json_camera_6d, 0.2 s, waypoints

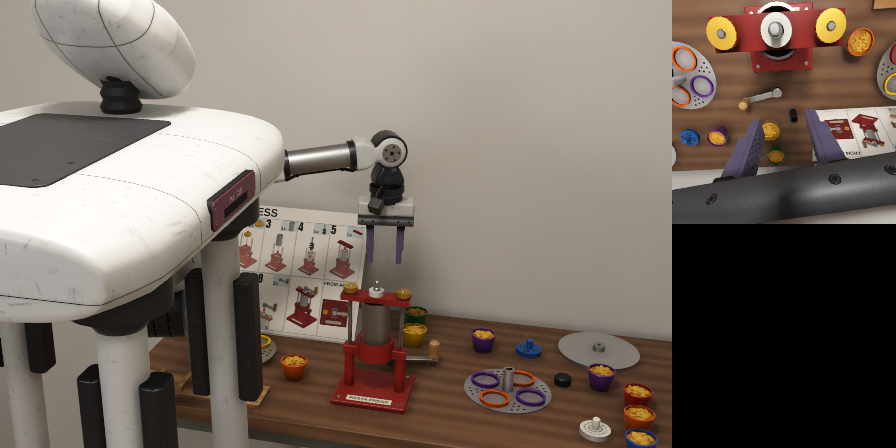R 99 66 1671, -1 95 32, -100 -4 7, 46. Base. Camera 874, 1 -94 -33
{"arm": {"position": [0.099, 0.066, 1.671], "rotation": [-0.075, 0.317, -0.945, -0.997, -0.037, 0.066], "gripper": 0.046}, "base": [0.000, 0.000, 0.000]}

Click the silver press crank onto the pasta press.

{"arm": {"position": [0.116, 0.103, 1.704], "rotation": [0.386, 0.307, -0.870, -0.922, 0.121, -0.367], "gripper": 0.046}, "base": [0.000, 0.000, 0.000]}
